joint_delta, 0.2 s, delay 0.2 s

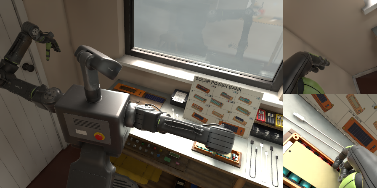R joints 57 114 -104 103 101 -8 -11, 238 -603 20, -2 -4 -100, 98 -19 -1, 28, tips 17 18 107, 16 78 108, 6 44 68, -10 42 60, -21 40 54. L joints 109 83 -66 102 89 -97 18, 400 445 395, 0 0 -100, -100 0 0, 96, tips 15 12 123, 21 -106 124, 4 -106 125, -13 -107 122, -28 -104 102. Torso joints 389. Base. Camera -596 -346 1006, 77 17 -62, 24 -97 3

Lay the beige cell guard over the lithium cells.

R503500497499502501497504t500497501i500502502m500500500r500500500l500500500 B500500500
